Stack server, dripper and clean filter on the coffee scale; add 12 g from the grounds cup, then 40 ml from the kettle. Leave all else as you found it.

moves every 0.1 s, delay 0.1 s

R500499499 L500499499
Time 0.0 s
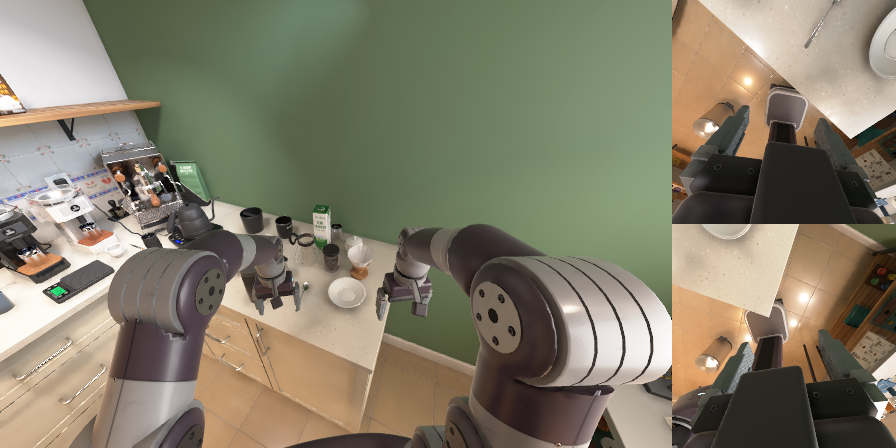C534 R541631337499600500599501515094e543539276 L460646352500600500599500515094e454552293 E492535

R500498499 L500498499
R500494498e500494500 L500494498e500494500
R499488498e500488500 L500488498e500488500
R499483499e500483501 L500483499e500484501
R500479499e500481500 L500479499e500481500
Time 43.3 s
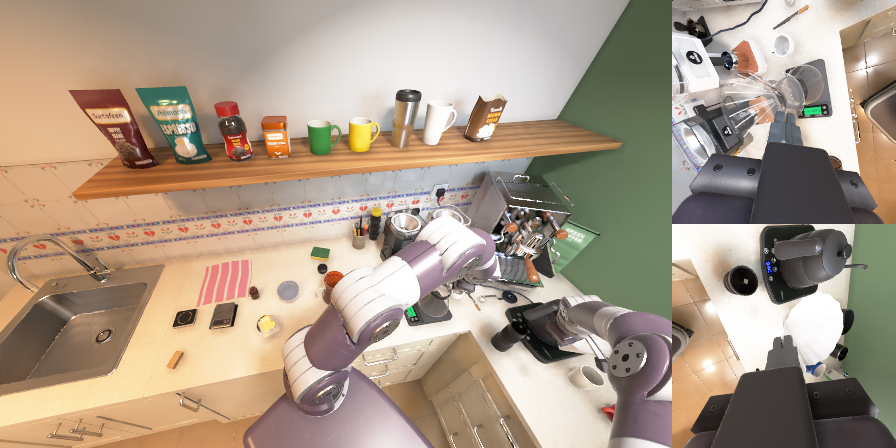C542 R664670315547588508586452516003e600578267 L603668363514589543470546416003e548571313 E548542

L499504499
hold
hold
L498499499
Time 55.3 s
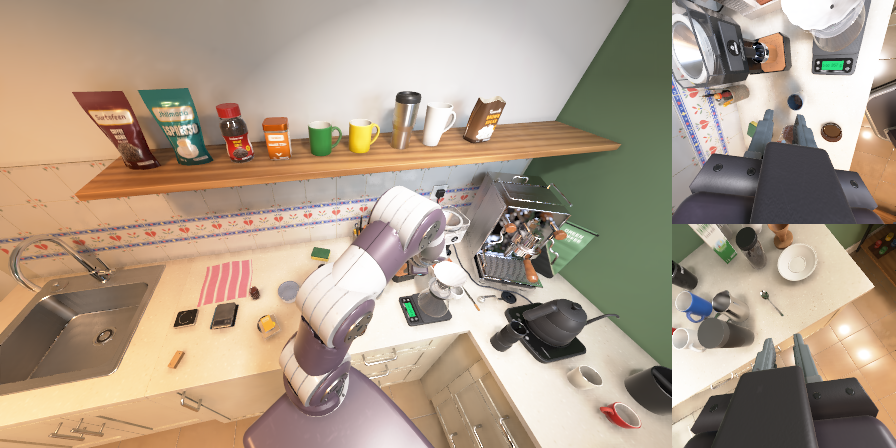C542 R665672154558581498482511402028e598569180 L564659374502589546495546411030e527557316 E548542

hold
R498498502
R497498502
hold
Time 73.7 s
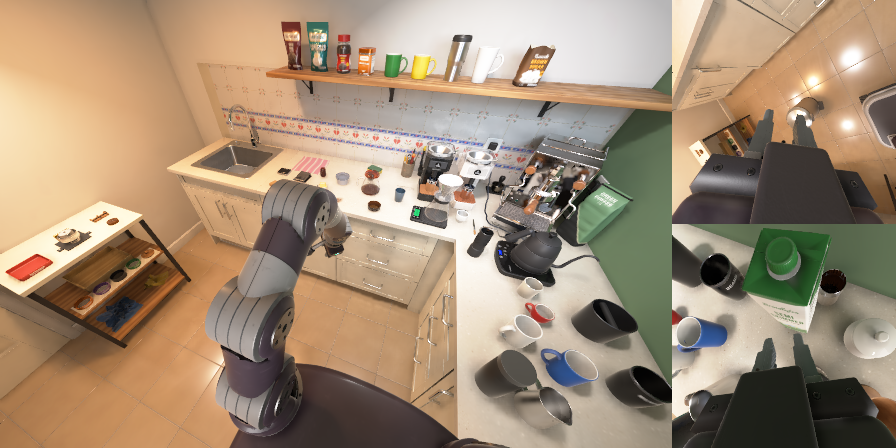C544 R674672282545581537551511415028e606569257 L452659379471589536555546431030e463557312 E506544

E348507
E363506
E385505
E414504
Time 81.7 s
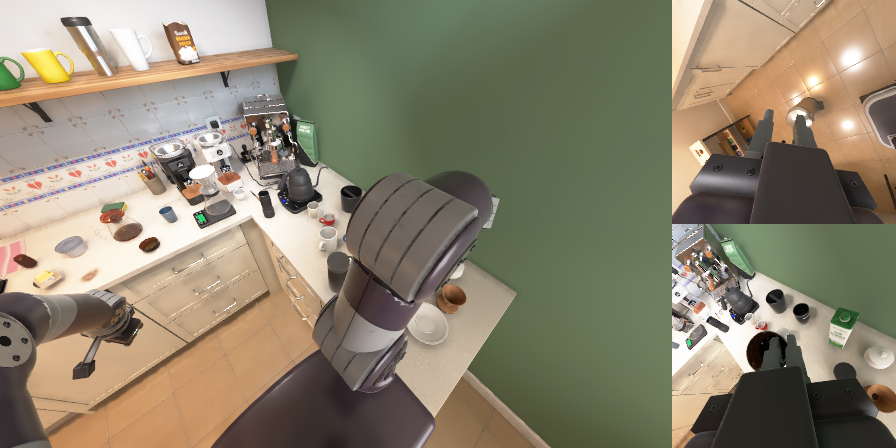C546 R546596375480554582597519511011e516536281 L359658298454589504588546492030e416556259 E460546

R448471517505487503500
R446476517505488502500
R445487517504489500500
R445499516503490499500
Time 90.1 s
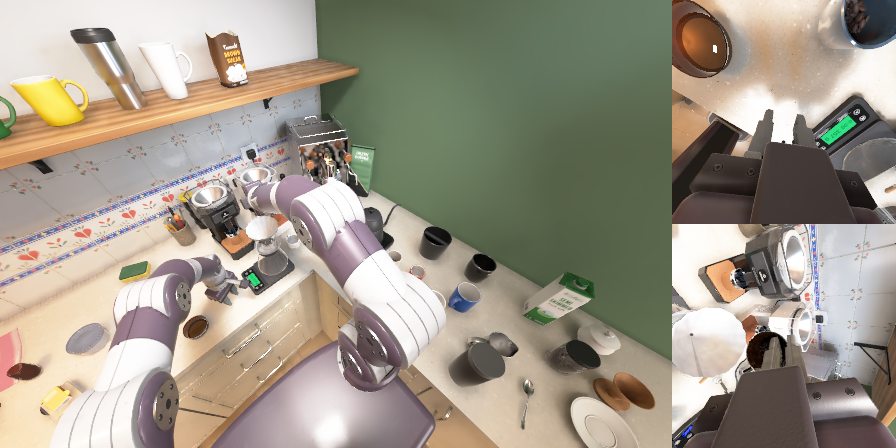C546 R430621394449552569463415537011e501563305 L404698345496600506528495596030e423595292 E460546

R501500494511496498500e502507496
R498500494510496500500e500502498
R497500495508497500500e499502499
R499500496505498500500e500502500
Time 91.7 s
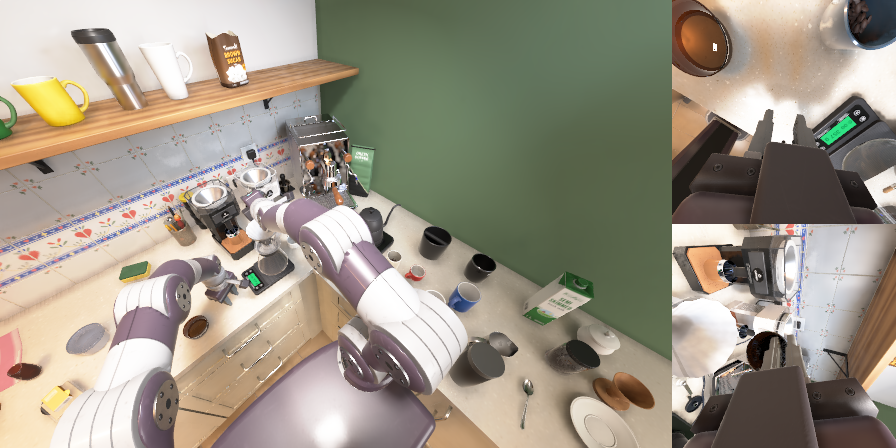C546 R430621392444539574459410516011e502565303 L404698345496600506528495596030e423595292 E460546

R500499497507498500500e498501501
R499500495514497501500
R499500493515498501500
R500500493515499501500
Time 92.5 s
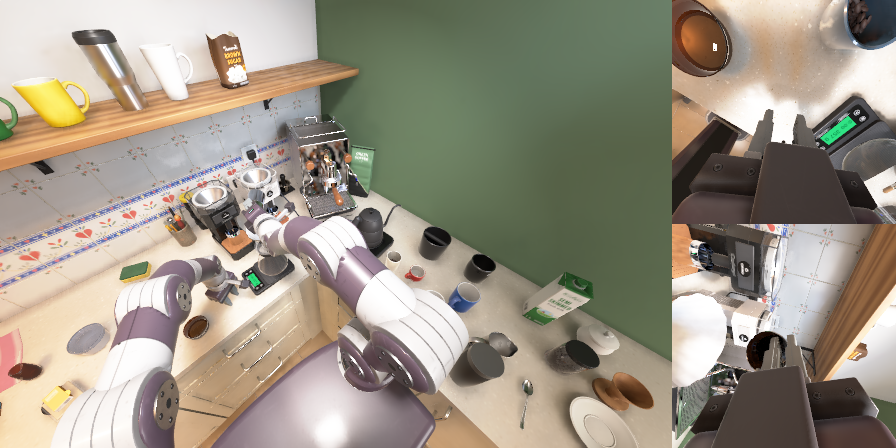C546 R430621388442507581461410479011e500572303 L404699345496600506528495596030e423595292 E460546

R500499495509500501500
hold
hold
hold
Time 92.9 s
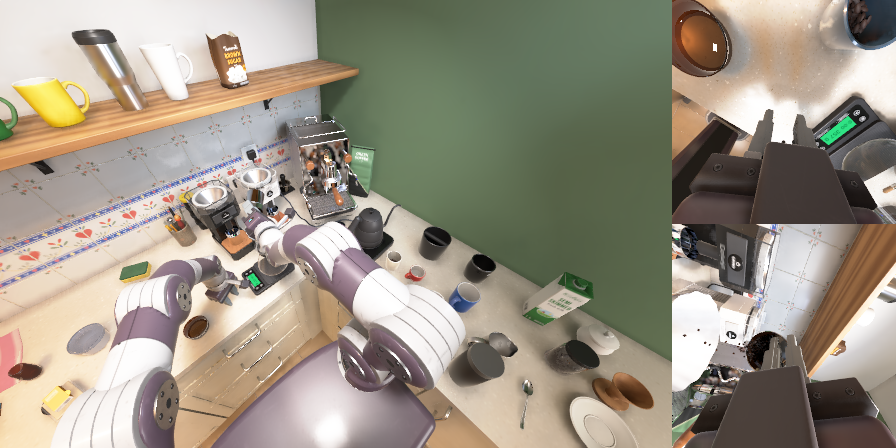C546 R430622388442500581462412472011e499574304 L404699345496600506528495596030e423595292 E460546

R501498498501500500500
R501498496505500501500
R500498495509500501500e492503507 Le500502500
R500499494510500501500e489503510 Le500503500
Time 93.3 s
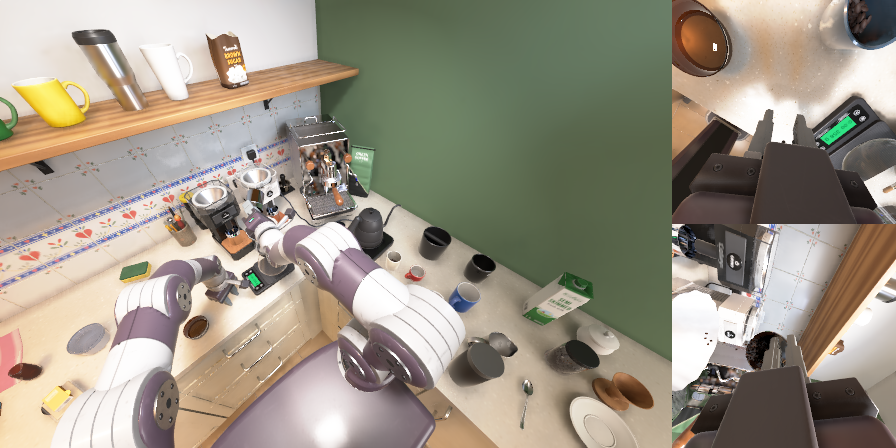C546 R430621387442496581462413468011e497575305 L404699345496600506528495596030e423596292 E460546

R500499495510500501500e490504510 Le500503500
R501499496506500501500
hold
hold
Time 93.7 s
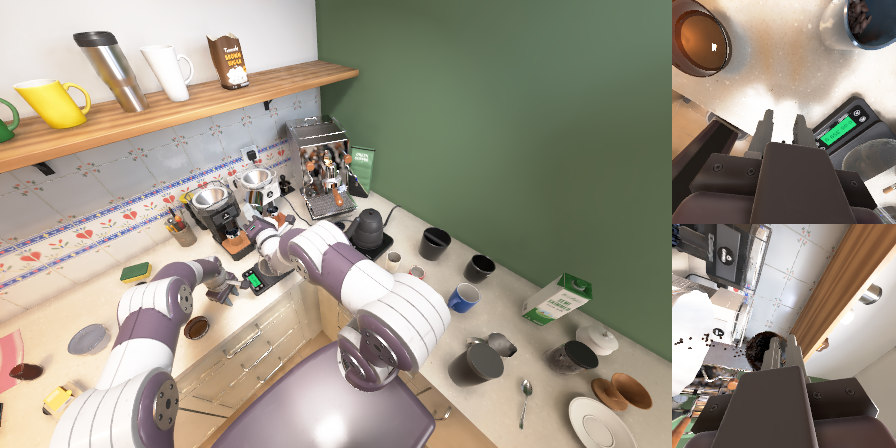C546 R430622385442486580463416459011e495577307 L404700345497600506528495596030e423597292 E460546

hold
R500498499
hold
R500499499501500500500
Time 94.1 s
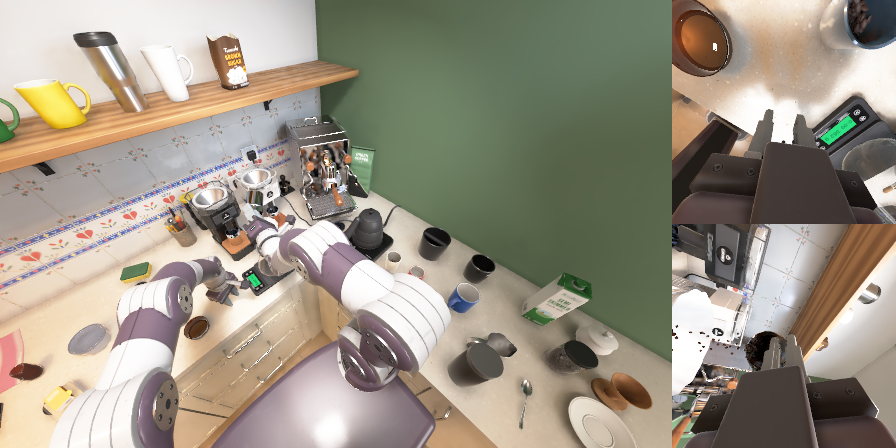C546 R430622386442486580463416459011e495577307 L404700345496600506528495596030e423597292 E460546

R500498498502500500500
R500498498502500500500
hold
hold
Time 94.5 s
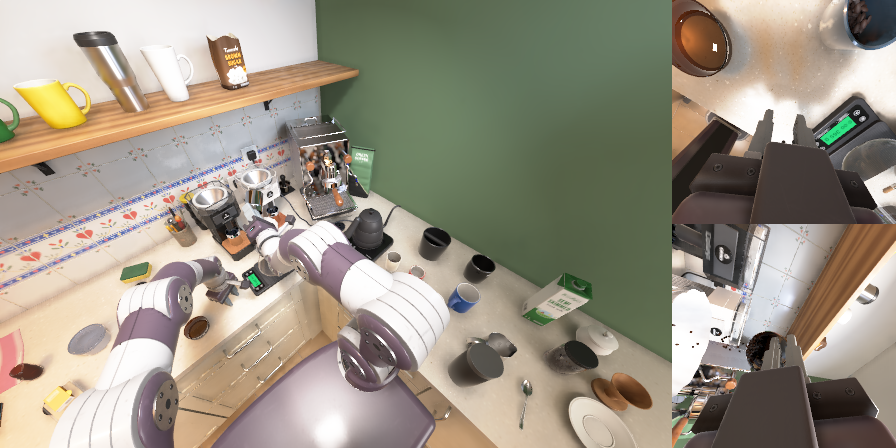C546 R430622385442485580463417458011e495578307 L404700345496600506528495596030e423597292 E460546

hold
hold
hold
hold
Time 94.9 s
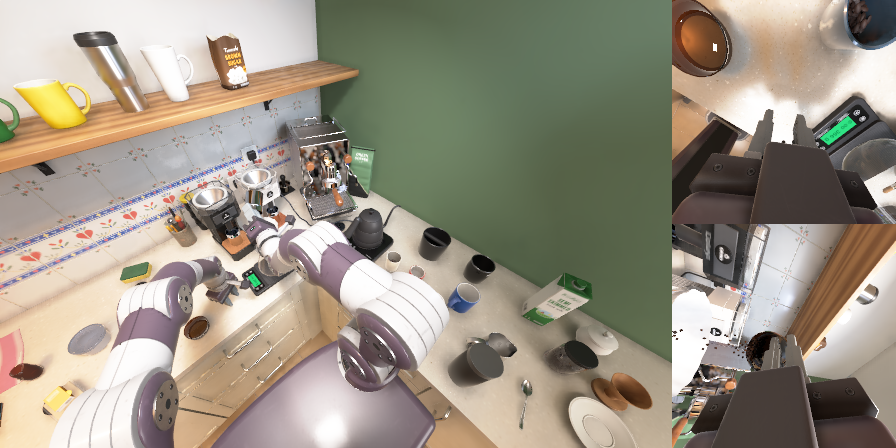C546 R430622386442485580463417458011e495578307 L404700345496600506528495596030e423597292 E460546

hold
hold
hold
hold
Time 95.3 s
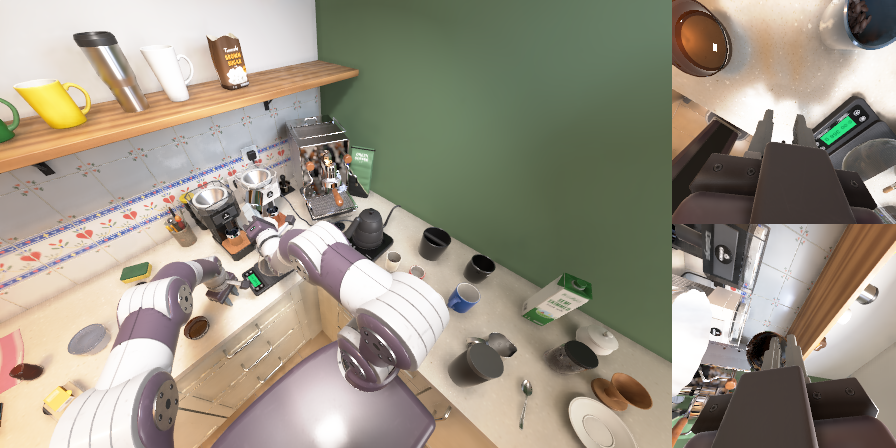C546 R430622386442485580463417458011e495578307 L404700345496600506528495596030e423597292 E460546

R500499498502500500500
hold
hold
R501498498501500500500
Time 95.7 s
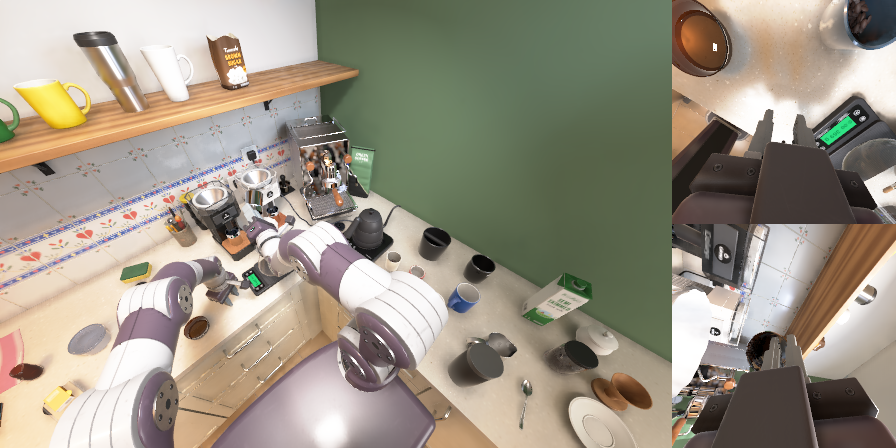C546 R430622385442484580463418456011e494578308 L404700345496600506528495596030e423597292 E460546

hold
hold
hold
R500499499499500500500
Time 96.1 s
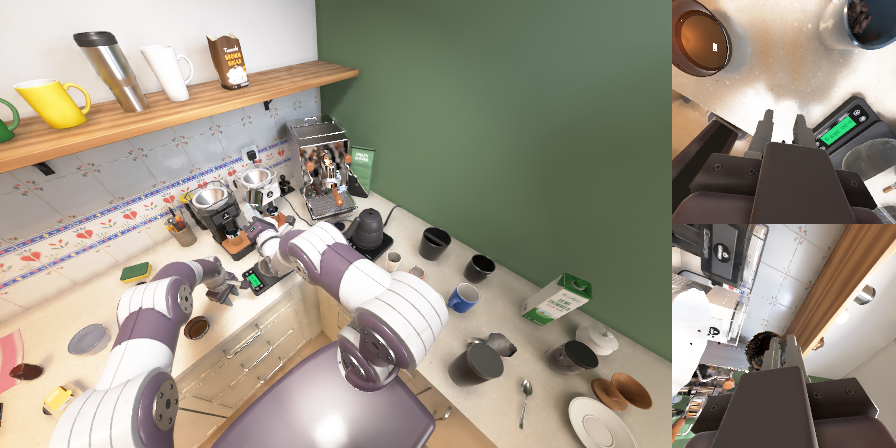C546 R430622385442483580463418456011e495578308 L404700345496600506528495596030e423597292 E460546

R500500502492500500500
R500500504486500499500
R500499505483500498500
R500499506482500499500
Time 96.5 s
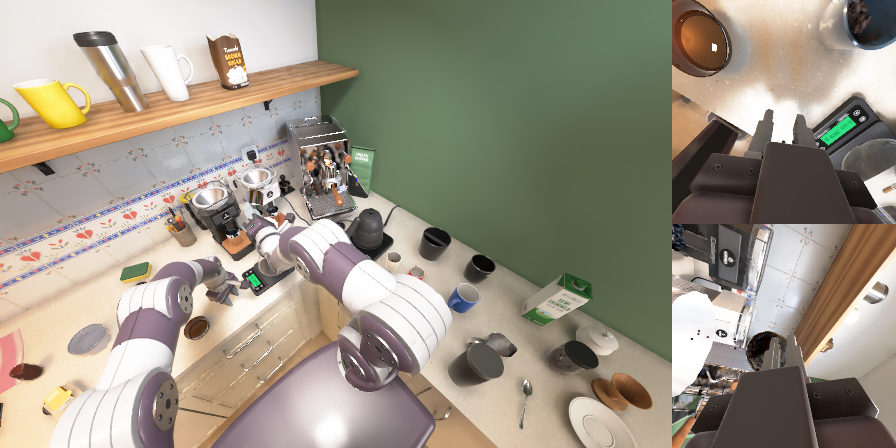C546 R430623387442496581462413468011e497573306 L404700345496600506528495596030e423597292 E460546

R500500506482500499500
R500500505483500498500
R501499502490500498500
hold
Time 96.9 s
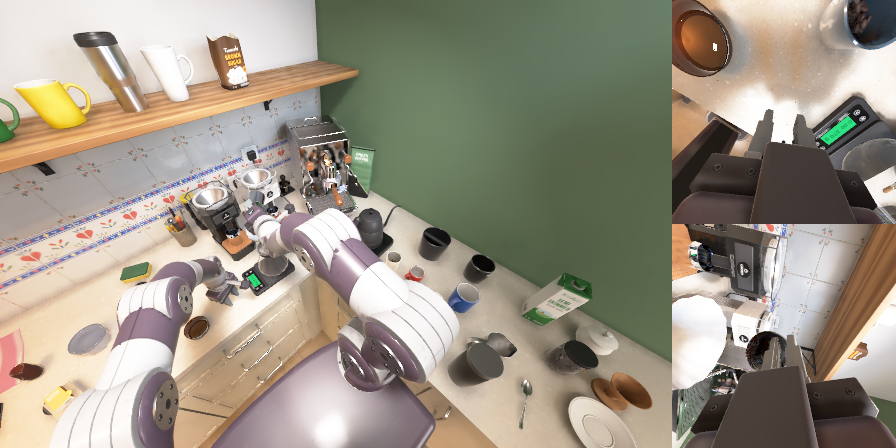C546 R429623390442519579461408492011e499567305 L404700345496600506528495596030e423597292 E460546

R500498499500500500500
hold
hold
hold
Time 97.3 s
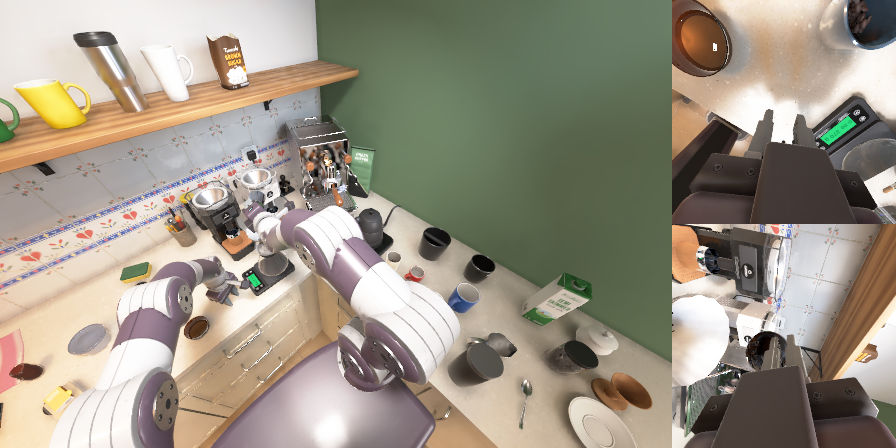C546 R429623390442519579461408493011e499567305 L404700345496600506528495596030e423597292 E460546

R501498500496501500500 L500491499
R501498502491502500500 L500482499
R502497503486504500500 L501473499
R502497504481505500500 L501467499
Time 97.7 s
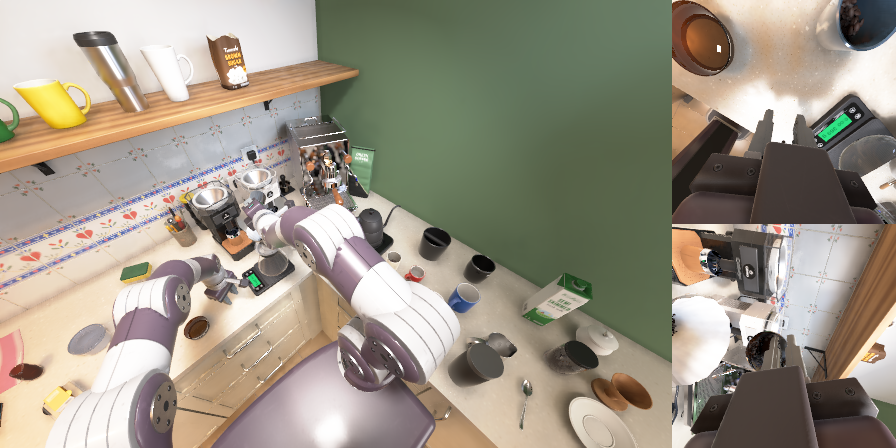C546 R430623392444529578461408506011e499564305 L404693345496600506528495596030e424591291 E460546

R503497506477506502500 L500464499
R504498506475508504500 L500465499
R505497504475511508500 L500469499
R505498502477513513500 L500473499
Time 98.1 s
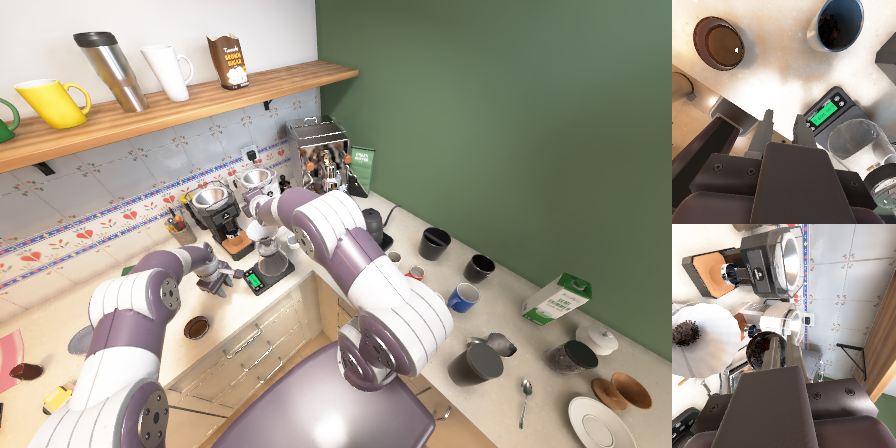C546 R431622394450551570468414540010e498556308 L404679346496600507528495596030e425581287 E460546

R507499501480515516500 L500479499
R509499499483517518500 L500483499
R509498498485518519500 L500487498
R509499498485518519500 L500490498
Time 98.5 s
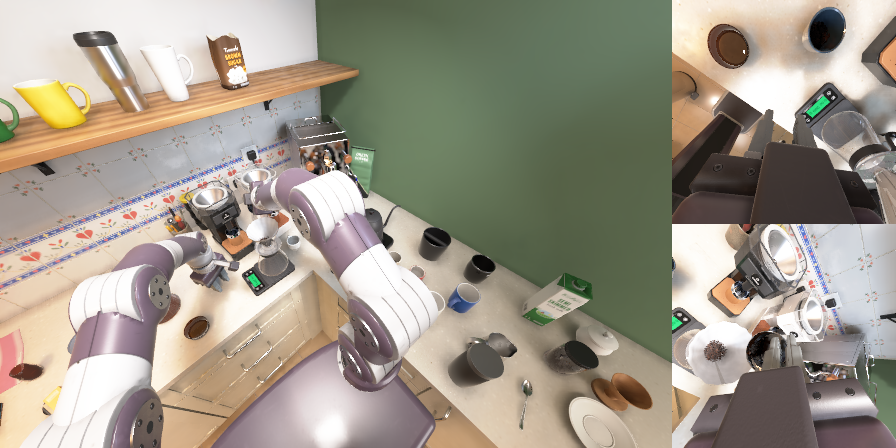C546 R434622395452559565507429570011e499554309 L404670345496600506528495596030e425577285 E460546

R509500498485518519500
R509501499485518519500
R509499499485518519500
R509500498485518518500
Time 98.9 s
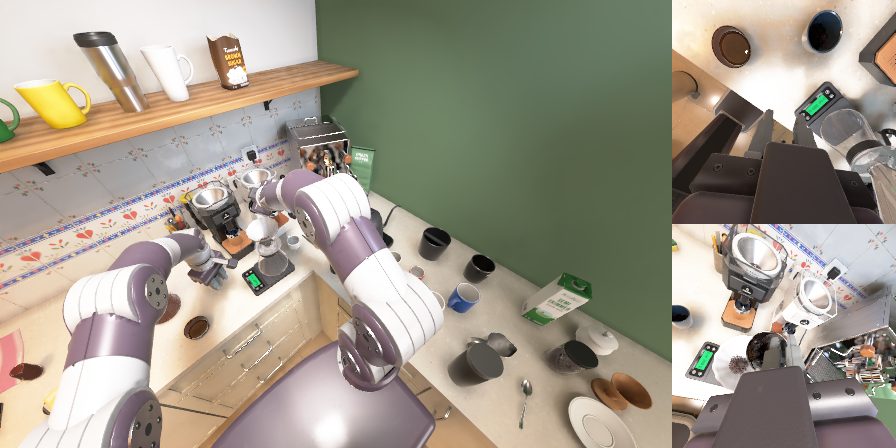C546 R438622395452560564546455576011e501554308 L404669345497600506528495596030e425577285 E460546

R512500499485518518500
R516501501485518518500
R529503505486520517500
R542506509488520514500
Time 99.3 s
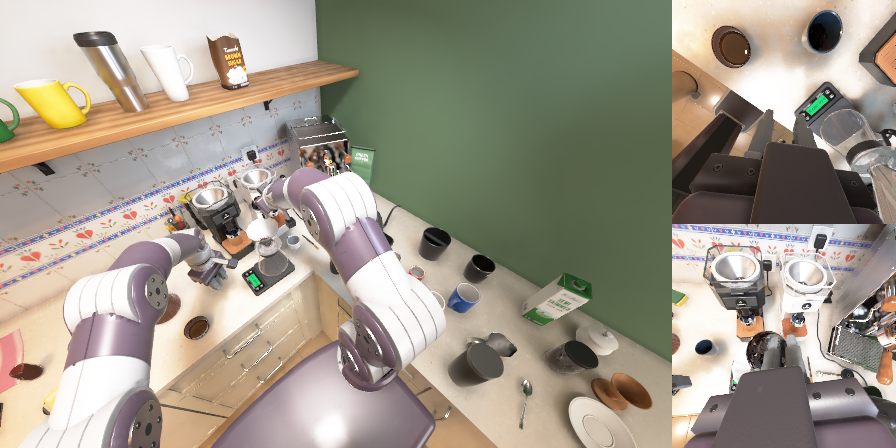C546 R446624396455562564575488565011e504553307 L404669345497600506528495596030e425577285 E460546

R552507513491518508500
R557509516494515502500
R559509517496513499500
R559510515497511498500
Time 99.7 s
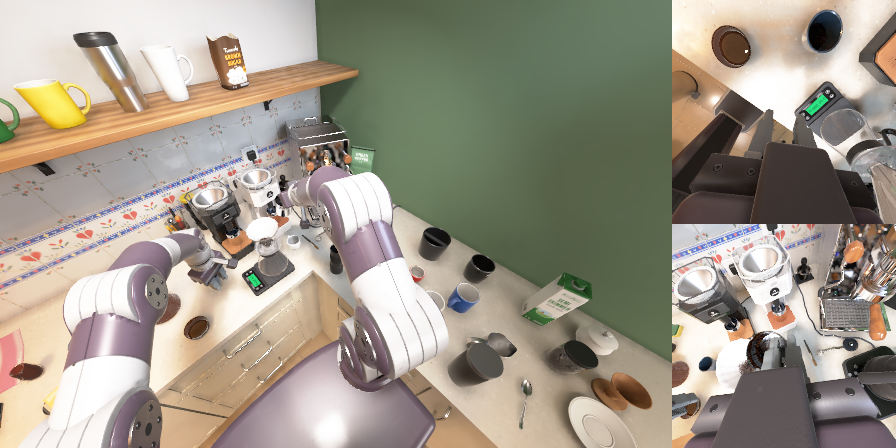C546 R467627402464565566588500548011e510552309 L404669345497600506528495596030e425577285 E460546

R559510512498511497500
R560509510498511497500e512497509 Le500502500
R561509506497511497500
R562509502497511497500
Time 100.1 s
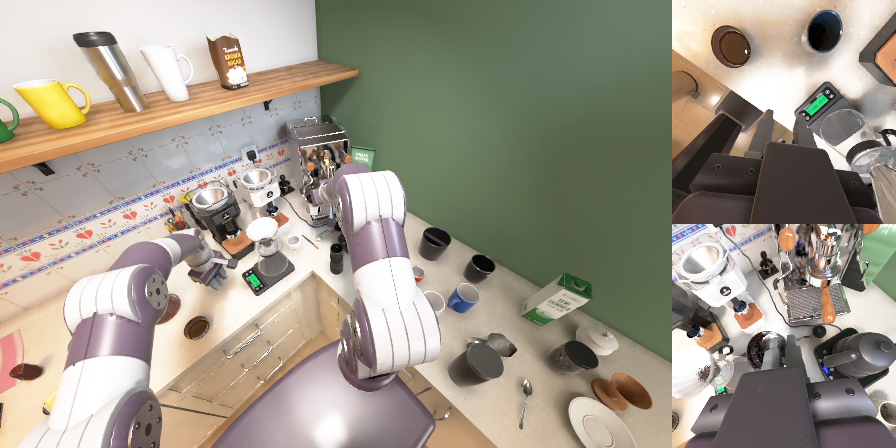C546 R493632408476569568594500533011e516552312 L404670345497600506528495596030e425577285 E460546

R562510498497511498500
R561510495497511498500
R561510493496511498500
R561509490496511498500
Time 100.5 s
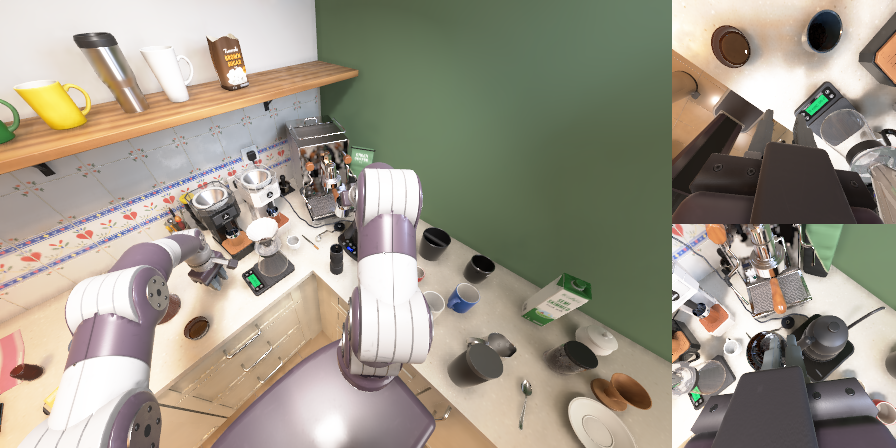C546 R519637408488573567599500517011e522553313 L404670345497600506528495596030e425577285 E460546

R560510487496511498500
R559510484497511498500
R558510480497512499500
R556509476496512499500
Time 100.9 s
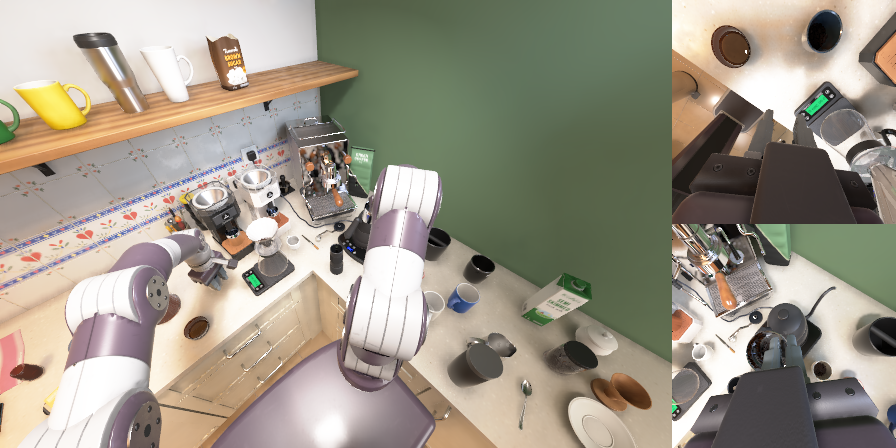C546 R549642402501577564600500497011e529553313 L404670345497600506528495596030e425577285 E460546

R552509474496510499500
R547508475496509499500
R542508477497509499500
R537507478497508499500
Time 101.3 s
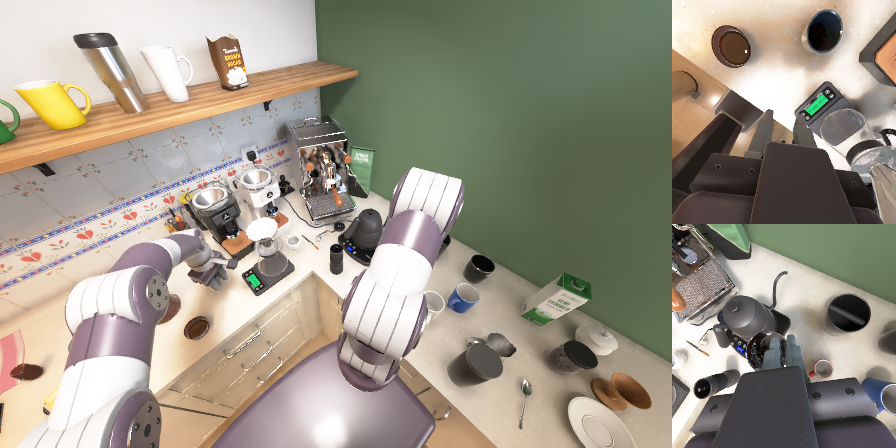C546 R569646392510580559599500483011e536554312 L404670345497600506528495596030e425577285 E460546

R531505481497507500500
R526504483498506500500
R522504486498504499500
R517502489499503499500
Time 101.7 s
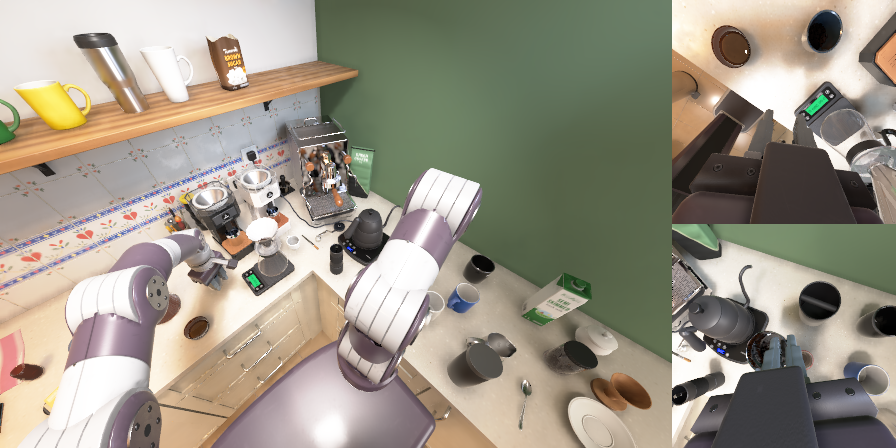C546 R580648386515582556597500474011e541554311 L403670345497600506528495596030e425577285 E460546

R512501492499503500500
R508500494
R504500496
hold
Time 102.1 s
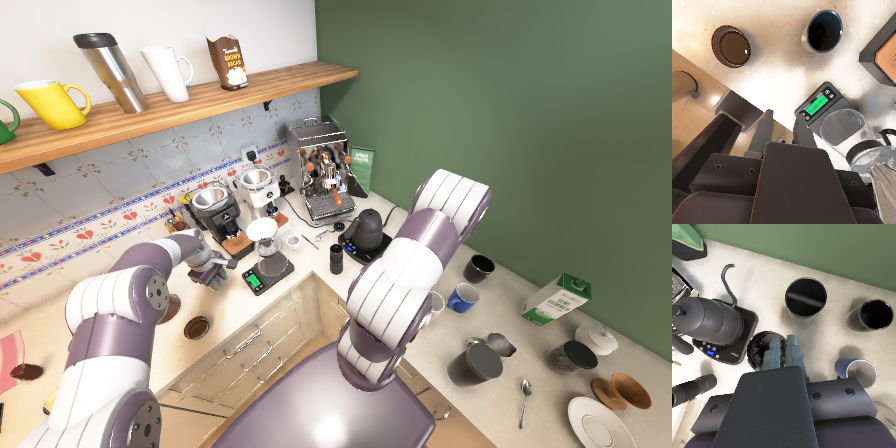C546 R585649383516583554596500471011e543555311 L403670345496600506528495596030e425578285 E460546

R500498498
hold
hold
hold
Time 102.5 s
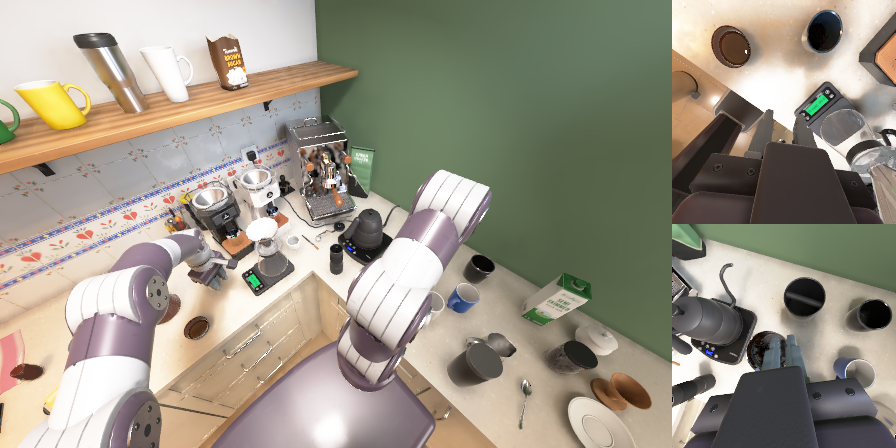C546 R585649383517583554596499472010e543555311 L403670345496600506528495596030e425578285 E460546

B498500500
B493499501
B486497501
B477495501
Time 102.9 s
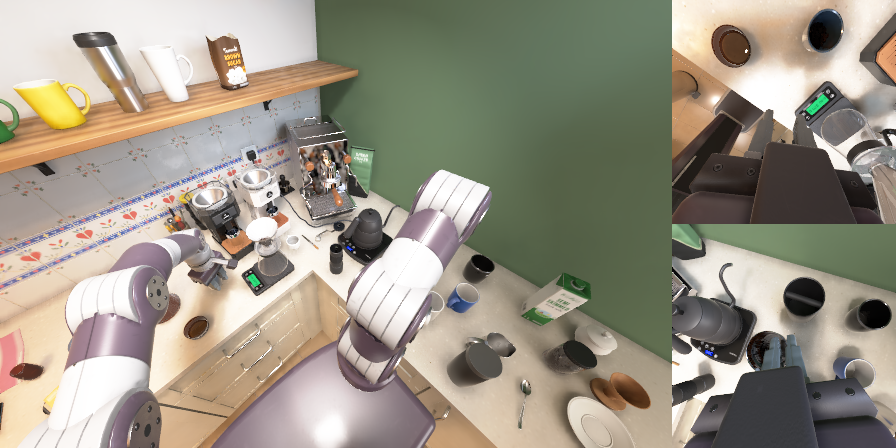C546 R586649382517583554596499471010e544555310 L404670345497600506528495596030e426577284 E460546

B470494502
B463493503
B456491503
B451490504
